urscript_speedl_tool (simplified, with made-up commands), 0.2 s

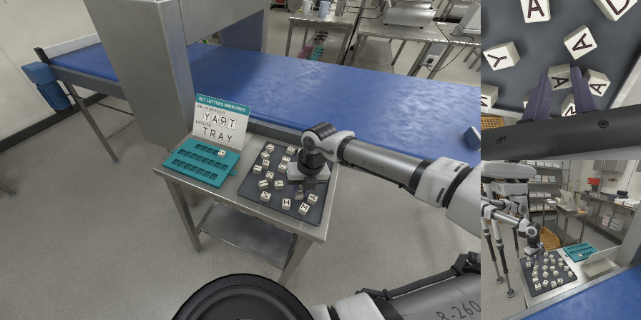R 186 531 372, 0 100 1, 100 0 2, 25. Base. Head 2 46. Camera 559, 0 72 70, 100 0 0

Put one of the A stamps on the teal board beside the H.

speedl(in_tool([0.000, -0.001, -0.052, 0.00, 0.00, 0.00]), a=5)
rq_move(255)
set_base([0.000, 0.000, 0.00])
set_head([0.00, 0.00])
